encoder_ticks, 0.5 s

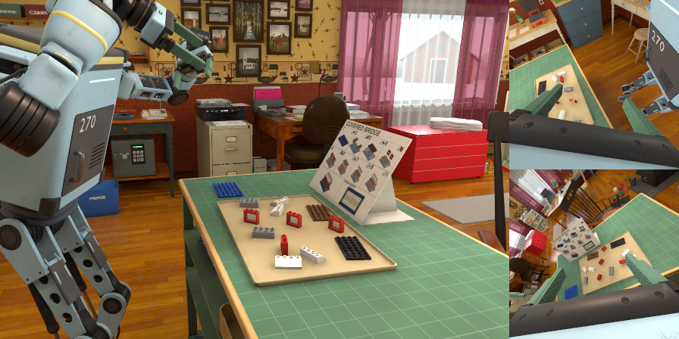R joints 91 59 -27 125 81 -87 -122, 458 -254 510, 74 39 -54, 20 -90 -39, 110. L joints 80 60 -29 124 122 -81 133, 352 178 428, 3 -77 -63, -91 24 -34, 110. Torso joints 480. Base. Camera 640 -1183 501, -6 96 -26, 100 6 0
3088,2723,1738,3475,2970,1057,661,110,2960,2731,1715,3464,3432,1125,3565,110,480,0,0,2048

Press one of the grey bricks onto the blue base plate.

3089,2722,1739,3477,2971,1056,663,110,2959,2733,1717,3466,3434,1125,3565,110,480,73,-88,1984
